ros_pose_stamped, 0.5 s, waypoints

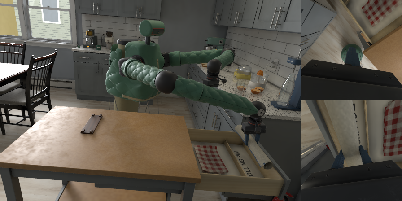R 977 -194 868, 11 8 -99, -82 -56 -14, 44. L 651 -83 1022, 0 0 -100, -35 -94 0, 0. Base. Camera 1038 -1343 1473, -52 77 -37, 81 58 8
right_pose: {position: {x: 0.9775, y: -0.1936, z: 0.8681}, orientation: {x: -0.882, y: 0.466, z: -0.030, w: 0.062}}
right_gripper: {position: 0.0444}
left_pose: {position: {x: 0.6507, y: -0.0832, z: 1.0225}, orientation: {x: -0.984, y: 0.178, z: 0.001, w: 0.001}}
left_gripper: {position: 0.0000}
base: {forward: 0.0000, left: 0.0000, turn_left: 0.000}

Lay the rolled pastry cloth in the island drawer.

right_pose: {position: {x: 0.9935, y: -0.1874, z: 0.8613}, orientation: {x: -0.882, y: 0.466, z: -0.034, w: 0.063}}
right_gripper: {position: 0.0344}
left_pose: {position: {x: 0.6495, y: -0.0839, z: 1.0232}, orientation: {x: -0.984, y: 0.178, z: 0.000, w: 0.001}}
left_gripper: {position: 0.0003}
base: {forward: 0.0001, left: 0.0001, turn_left: 0.000}
